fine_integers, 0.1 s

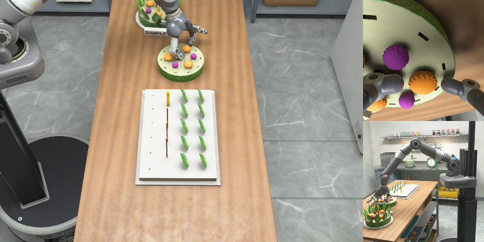R 749 -31 47, 24 -25 -94, 80 59 5, 49, tips 0 -38 158, 30 122 160, 0 34 160, -30 122 159. Base. Camera 182 -1234 1293, 25 55 -80, 92 -40 1
74949,-3145,4717,12708,24916,-1639,4899,0,-3834,15751,3034,12186,15964,0,3394,16011,-3034,12236,15916,0,0,0

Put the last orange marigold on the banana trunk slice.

74708,-3653,6071,12792,24899,-1584,5175,0,-4065,15892,3034,12454,15717,0,3350,15951,-3034,12455,15609,-1,-2,-1
